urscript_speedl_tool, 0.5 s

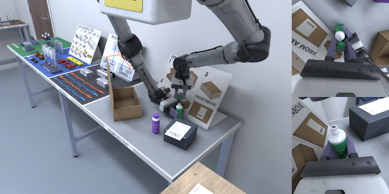R 176 639 954, 64 18 -75, -76 0 -65, 32. L 174 533 954, -1 100 -1, -99 -1 16, 26. Base. Camera 688, 0 49 87, 100 0 0

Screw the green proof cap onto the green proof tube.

speedl(in_tool([0.000, 0.000, 0.000, 0.00, 0.00, 0.00]), a=5) # right
rq_move(181) # right
speedl(in_tool([-0.003, -0.001, 0.015, 0.00, -0.02, -0.03]), a=5) # left
rq_move(195) # left
set_base([0.000, 0.000, 0.000])
